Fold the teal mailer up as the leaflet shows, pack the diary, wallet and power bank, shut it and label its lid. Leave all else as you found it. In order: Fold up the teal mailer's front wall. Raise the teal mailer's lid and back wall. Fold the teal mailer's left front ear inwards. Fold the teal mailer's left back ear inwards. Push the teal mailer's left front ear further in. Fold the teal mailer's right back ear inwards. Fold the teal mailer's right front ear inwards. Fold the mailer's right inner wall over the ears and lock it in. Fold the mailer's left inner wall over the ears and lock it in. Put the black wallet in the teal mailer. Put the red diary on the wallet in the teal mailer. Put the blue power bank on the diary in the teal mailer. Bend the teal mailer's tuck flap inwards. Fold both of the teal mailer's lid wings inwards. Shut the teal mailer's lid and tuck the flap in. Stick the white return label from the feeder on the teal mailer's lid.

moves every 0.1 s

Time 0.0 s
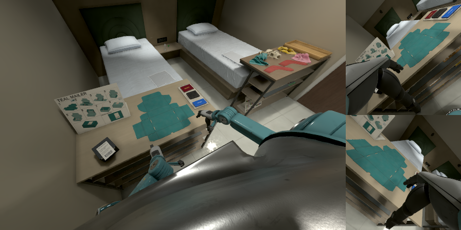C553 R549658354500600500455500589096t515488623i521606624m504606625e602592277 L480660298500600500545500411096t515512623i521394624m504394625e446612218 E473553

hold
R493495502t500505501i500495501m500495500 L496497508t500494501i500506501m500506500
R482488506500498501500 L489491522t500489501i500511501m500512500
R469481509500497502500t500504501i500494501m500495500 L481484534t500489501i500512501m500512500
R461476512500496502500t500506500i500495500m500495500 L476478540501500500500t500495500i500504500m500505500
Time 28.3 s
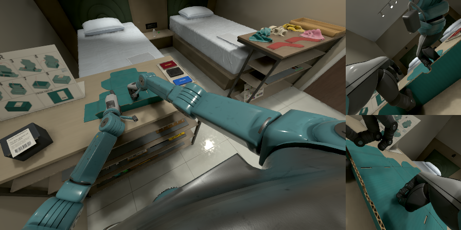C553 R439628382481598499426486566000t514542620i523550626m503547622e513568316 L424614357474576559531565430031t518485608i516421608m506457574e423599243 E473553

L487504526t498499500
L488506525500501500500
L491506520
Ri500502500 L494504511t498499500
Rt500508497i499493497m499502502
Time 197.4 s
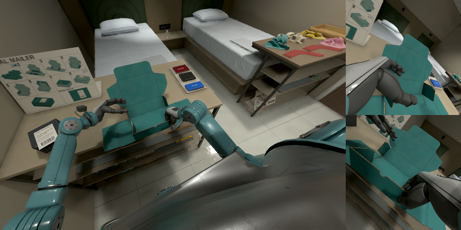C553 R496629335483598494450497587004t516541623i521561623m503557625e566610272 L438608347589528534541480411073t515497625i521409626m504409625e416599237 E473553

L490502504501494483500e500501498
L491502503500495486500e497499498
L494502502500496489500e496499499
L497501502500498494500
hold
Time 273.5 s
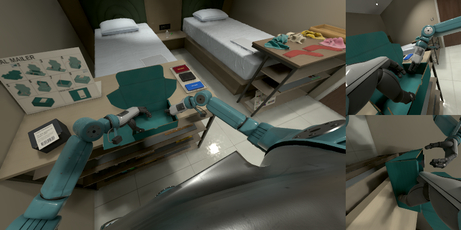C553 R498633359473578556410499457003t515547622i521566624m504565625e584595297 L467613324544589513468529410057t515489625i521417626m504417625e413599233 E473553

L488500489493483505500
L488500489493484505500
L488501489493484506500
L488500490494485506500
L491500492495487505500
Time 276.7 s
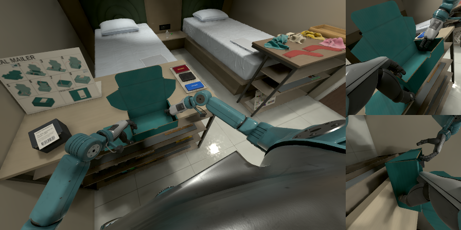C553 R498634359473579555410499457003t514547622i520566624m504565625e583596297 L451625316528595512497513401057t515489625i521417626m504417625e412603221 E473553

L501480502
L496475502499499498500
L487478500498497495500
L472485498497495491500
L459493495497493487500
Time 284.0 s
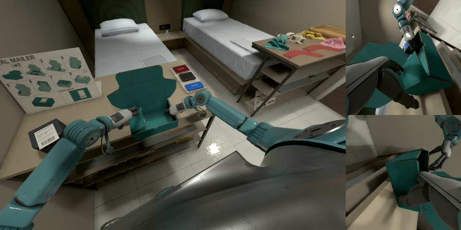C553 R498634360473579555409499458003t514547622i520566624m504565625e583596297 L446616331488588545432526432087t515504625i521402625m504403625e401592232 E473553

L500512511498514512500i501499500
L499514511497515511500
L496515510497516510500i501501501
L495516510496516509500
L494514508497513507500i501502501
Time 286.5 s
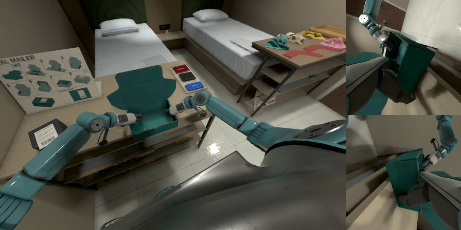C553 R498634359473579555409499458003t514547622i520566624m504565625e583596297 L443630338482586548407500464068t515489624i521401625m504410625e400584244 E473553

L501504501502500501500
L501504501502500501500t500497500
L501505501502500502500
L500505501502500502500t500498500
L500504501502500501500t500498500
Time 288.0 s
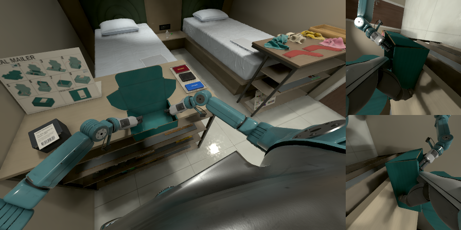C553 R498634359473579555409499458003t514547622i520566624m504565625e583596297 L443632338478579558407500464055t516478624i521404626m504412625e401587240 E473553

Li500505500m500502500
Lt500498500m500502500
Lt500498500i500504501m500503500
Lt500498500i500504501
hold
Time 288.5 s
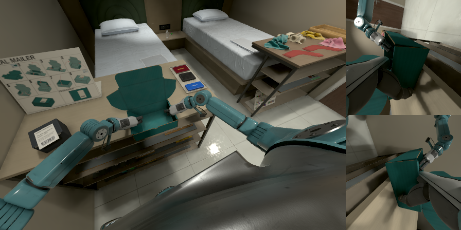C553 R498634359473579555409499458003t514547622i520566624m504565625e583596297 L443632338478579558407500464050t516476624i521406626m504414625e401587240 E473553

Li500504500m500502500
Lt500499500i500504500m500502500
Lm500502500
Lt500498500i500504500m500502500
Lm500502500
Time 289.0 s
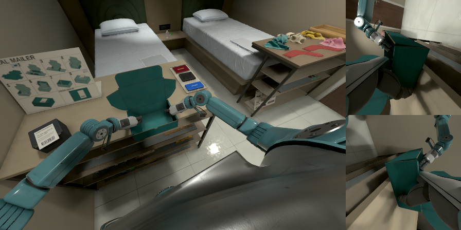C553 R498634359473579555410499457003t514547622i520566624m504565625e583596297 L443632338478579558407500464047t516475624i521408626m504416625e401587240 E473553

Li500504500m500503500
Lt500498500i500504500
Lm500503500
Li500504500
Lt500498499i500504500m500503499
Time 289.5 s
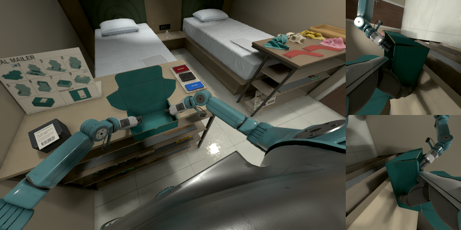C553 R498634359473579555410499457003t514547622i520566624m504565625e583596297 L443632338478579558407500464043t516472624i521411625m504418625e401587240 E473553

Li500504500
Lm500503500
Li500504500
hold
hold
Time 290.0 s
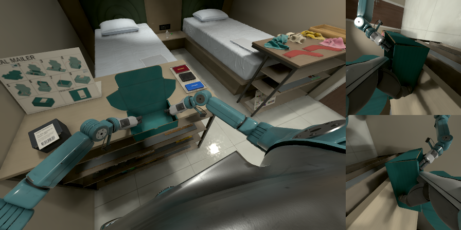C553 R498634359473579555410498457003t514547622i520566624m504565625e583596297 L443632338478579558407500464039t516470623i521413625m504419625e401587240 E473553

Lt499499500
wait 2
Li500503500m500502499
hold
Lm500502500
Li500503500
hold
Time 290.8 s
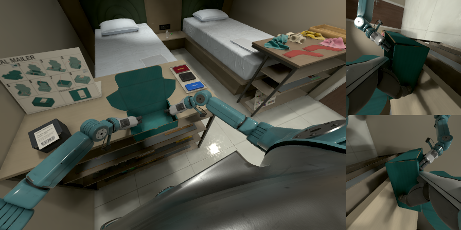C553 R498634359473579555410498457003t514547622i520566624m504565625e583596297 L443632338478579558407500464037t515470623i521414625m504420625e401587240 E473553

Lm500502500
Lt500499500i500503500
hold
hold
Lt500498500i500504501m500503500
Lt500497500
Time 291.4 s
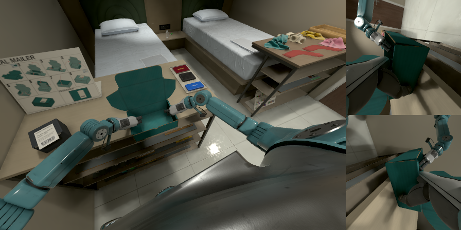C553 R498634359473579555410498457003t514547622i520566624m504565625e583596297 L443632338478579558407500464036t515469623i521414625m504421625e401587240 E473553

Lt500495499i500505500m500503499
Lt501494499i500506499m500503499
Lt501493498i500506499m500504499
Lt501492498i500506500m500504500
Lt501491498i500506500m500504500
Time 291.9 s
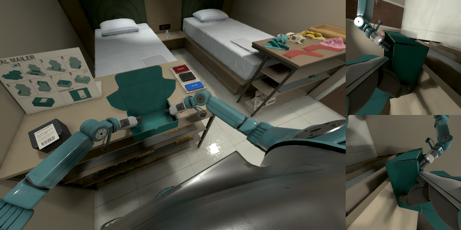C553 R498634359473579555410498457003t514547622i520566624m504565625e583596297 L443632338478579558407500464029t516466623i521419625m504424625e401587240 E473553

Lt501490497i500506499m500504499
Lt501488497i499507499m500505499
L502500501500500500500t501487496m500505499
L502500501t501486496i500506500
Lt502485495i500506499m500505499
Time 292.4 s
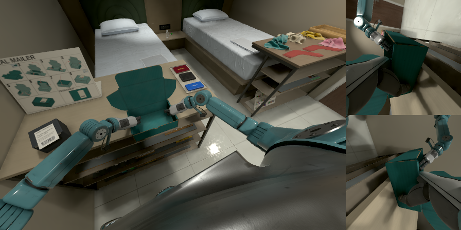C553 R498634359473579555410499457003t514547622i520566624m504565625e583595297 L442632338477578558407500463021t515463623i521425625m504428624e400587240 E473553

Lt502484494i500507499m500505499
L502501501500500500500t502483494i500508499m500506499
Lt502482493
L501501501t502480493i500509499m500506499
Lt502479492i500510498m500507498
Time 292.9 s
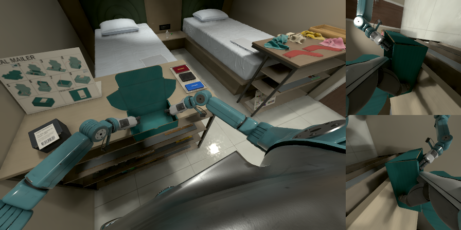C553 R498634359473579555410498457003t514547622i520566624m504565625e583595297 L442632338477578558407500463020t515462623i521426625m504429625e400587239 E473553

L500501501t503478491i500511498m500508498
Lt503478490i500512497m501509497
L500501500
L499501500t503476489i499513497
Lt502478491i499512498m500509498
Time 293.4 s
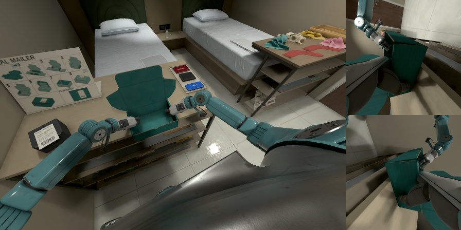C553 R498634359473579555410498457003t514547622i520566624m504565625e583596297 L442632338477578558407500464018t516461623i521426625m505429625e400587239 E473553

L498501501t501483493i500509498m500507498
hold
L498501500m500508498
L497501500t502481492i499512498m500509498
Lt502478490i499514497m500511497
L496501501t503476488i499517496m500512496
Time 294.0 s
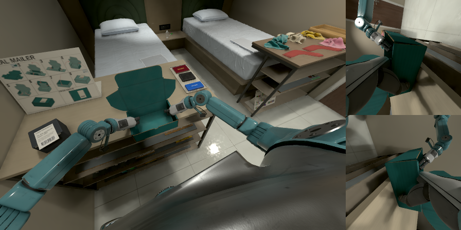C553 R498634359472579555410498457003t514547622i520566624m504565625e583596297 L441632337478578558407500464018t516460623i521425625m504428625e399587238 E473553

L496501500
L495501500t502477489
Lt502478489
L495501501
L495501501
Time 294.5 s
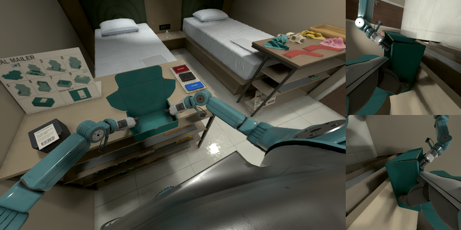C553 R498634359472579555410498457003t514547622i520566624m504566625e583596297 L441632337478578558407500464013t516457621i520427624m504430624e399587238 E473553

L495501500
L495501500
L495501500t502483491m501511497
L495501501
L495501501
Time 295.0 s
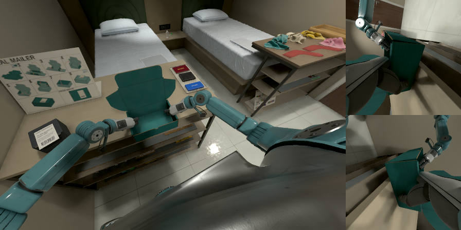C553 R498634359472579555410498457003t514547622i520566624m504566625e583596297 L440632337478578558407500464010t516454621i521428624m504430624e398586238 E473553

Lt502484492i500513497
hold
L495501501
Lt501484492
hold
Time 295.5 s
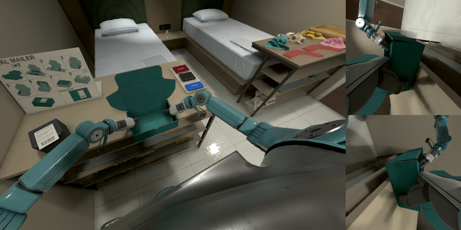C553 R498634359472579555410498457003t514547622i520566624m504566625e583596297 L440632337478578558407500464010t516454621i521428624m504430624e398586238 E473553

hold
L495501501
L494501500t501485493
hold
Lm500512497
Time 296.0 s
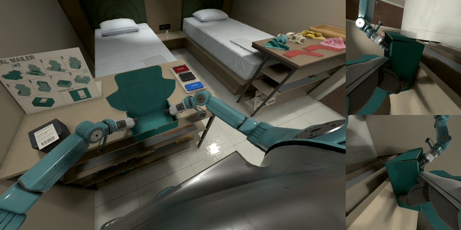C553 R498634359472579554410498457003t514547622i520566624m504566625e583596297 L440632336478578558407500464008t516453621i521429624m504430624e398586237 E473553

L494501501
hold
Lt501487493
Lt501486493i500513497m500513496
hold
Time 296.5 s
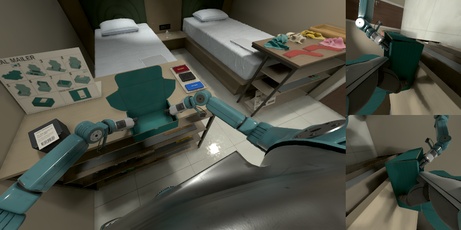C553 R498634359472579555410498457003t514547622i520566624m504566625e583596297 L439632336478578558407500464004t516451620i521432624m504432624e398586237 E473553

Lt501486493
hold
hold
hold
L495500501
hold
L494500500i499512497m501513496
Lt501487494
L494501501
Li499513496
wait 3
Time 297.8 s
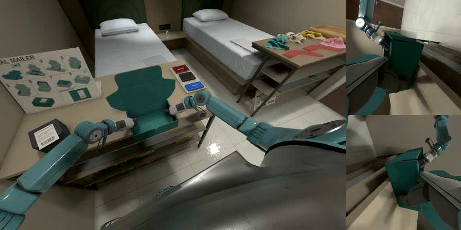C553 R498634359472579554410498457003t514547622i520566624m504566625e583596297 L439632336478578558407500464004t516451620i521432624m505432625e398586237 E473553

hold
L495502501
L495505501
L494507501
L494509501m500513495
L494512501
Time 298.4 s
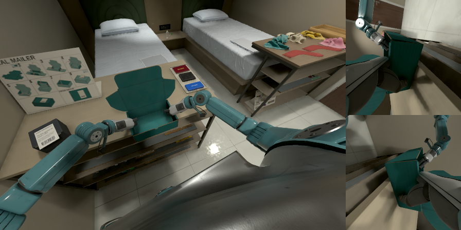C553 R498634360472579555410498457003t514547622i520566624m504566625e583596298 L439633337478578559407501464003t515451620i521432624m504433624e398586237 E473553

R503514500 L494514501
L494516501t504483491m500510498
L494518501
L494520501
L494521501
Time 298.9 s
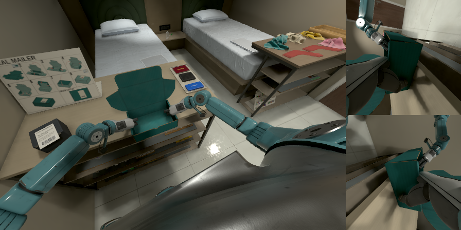C553 R498634360472579555410498457003t513547622i520566624m504566625e582596298 L439634337479578559407502464003t514451620i521433624m503433625e398587238 E473553

hold
R503515501 L494521501
hold
hold
hold
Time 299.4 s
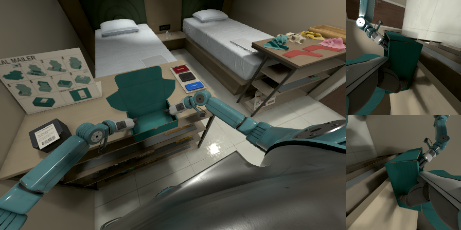C553 R498634360472579555410498457003t513548622i520566624m504566625e582596298 L439634337479578559407502464003t514451620i520433624m503433625e398587238 E473553

hold
R503512500 L495516500
R503508500 L495511499
R502505500 L495507499
R501502502 L494503501
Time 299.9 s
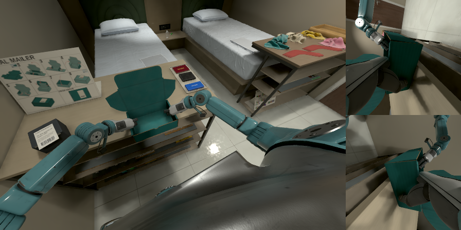C553 R498634359473579554410499457004t514548622i520566624m504566625e583595297 L439633336479579558407501464003t514451620i520432624m503432625e398587237 E473553

R497500508502500500500 L491501508
R493499516 L486500517500500501500
R490499523 L483500524500501501500
R488499525502501500500 L483500526
R489500525 L483500525
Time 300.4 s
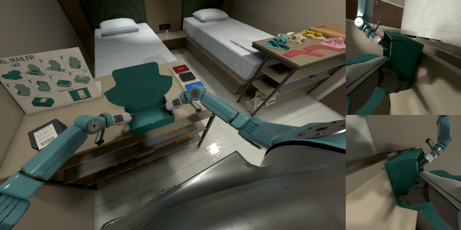C553 R493633367473579555409499457004t514548622i520566624m504566625e576595302 L434633344479579558406500465004t515451620i521432624m504432625e399583243 E473553

R490501523501501500500 L484501524500500500500
R492502518 L486502519
R495503513 L489504513
R497503511 L491504511500500501500
R497504510 L491505510t503484491m501511496
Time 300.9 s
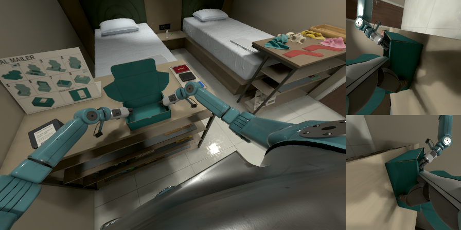C553 R489634376474579556409499458004t514548622i520566624m504566625e568594308 L429633354480578559406500467003t515451620i521432624m504432625e404580251 E473553

R498504507 L493505506
hold
hold
R500501501500500500500 L500501501500500500500
hold
Lt503482491i500514496m500512496
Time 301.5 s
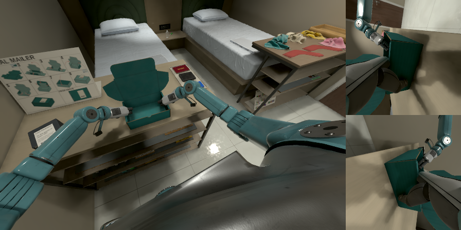C553 R488634376474580555409499459004t514548622i520566624m504566625e567593309 L429633355480579559406501467003t515451620i521432624m504433625e405580252 E473553

R500501500 L499501500
hold
R500500500500500500500 L500500500500500500500
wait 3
Rt502518491i500488497m500491497 Lt502486493i499510498m500508497
Rt501506497i500496499m500497499 Lt501495498i500503499m500503499
Rt500499500i500501500m500501500 Lt500501500i500499500m500499500
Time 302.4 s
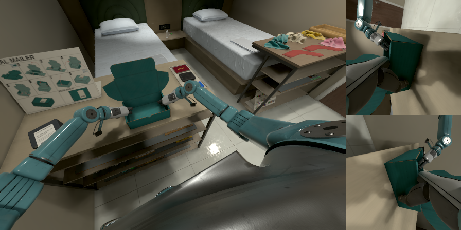C553 R488634376474580555409499458005t514546622i521567625m504566626e567593309 L429633355480578559406501467005t515452621i521432624m504432626e405580252 E473553

Rt500499500i500501500m500501500 Lt500501500m500499500
Rt500499500i500502500m500502500 Lt500502500i500499500m500499500
Rt500498500i500502500m500502500 Lt500502500i500498500m500498500
Rt500492500i500506500m500505499 Lt500509501i500494500m500495500
Rt500478501i500513500m500510499 Lt500523503i500487501m500490500
